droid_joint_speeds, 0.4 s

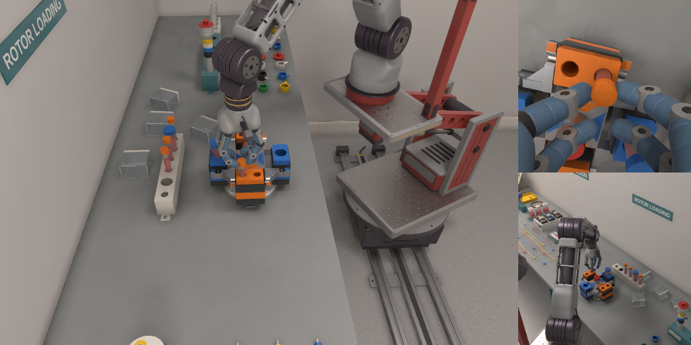R joints -18 34 95 -2 52 29, 856 178 154, 1 -2 -100, 99 -17 1, 18, tips 18 -17 147, 18 17 147, -18 13 146, -18 -14 146. Torso joints 376. Base. Camera 1157 858 785, -34 -65 -68, -89 46 0

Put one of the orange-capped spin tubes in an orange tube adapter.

[0.00, 0.00, 0.00, 0.00, 0.00, 0.00, 0.84, 0.000, -0.008, 0.000, 0.000, 0.009, 0.001, 0.000, 0.004, 0.000, 0.000, -0.003, 0.001, 0.000, 0.000, 0.000, 0.000]
